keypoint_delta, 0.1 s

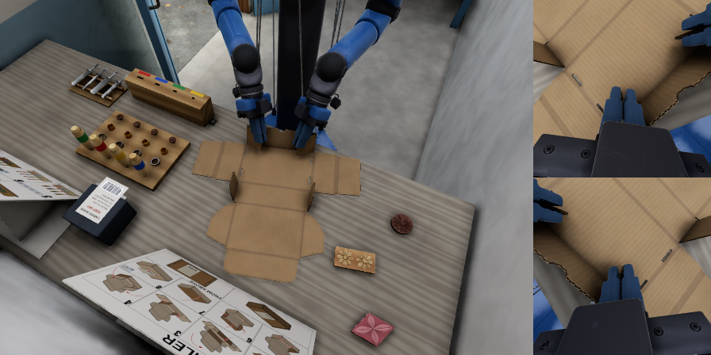R -27 712 560, 16 82 -56, -70 -31 -64, 6. L 88 712 541, -33 81 -48, -46 30 84, 6. Base. Camera 770, -1 86 51, 100 1 0

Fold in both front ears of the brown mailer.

R503503504505506513522508515 L498502504502506516486508523 B500500500
